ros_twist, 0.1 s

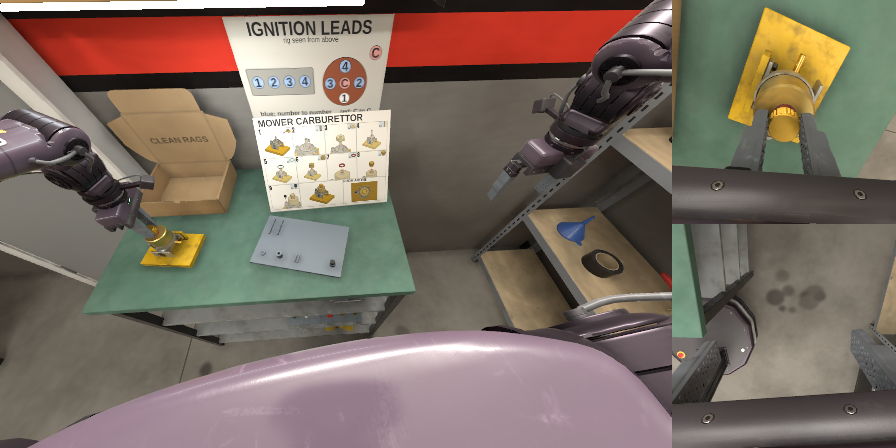R 390 -473 267, 0 0 -100, 0 -100 0, 110. L 548 420 129, 0 0 -100, -100 -8 0, 26. Base. Camera 127 -13 632, 56 -11 -82, -18 -98 0

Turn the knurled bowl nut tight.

right_twist: {linear: {x: 0.000, y: 0.000, z: 0.000}, angular: {x: 0.00, y: 0.00, z: 0.00}}
right_gripper: {position: 0.110}
left_twist: {linear: {x: 0.000, y: 0.000, z: 0.000}, angular: {x: 0.00, y: 0.00, z: 0.00}}
left_gripper: {position: 0.040}
cmd_vel: {linear: {x: 0.000, y: 0.000}, angular: {z: 0.00}}
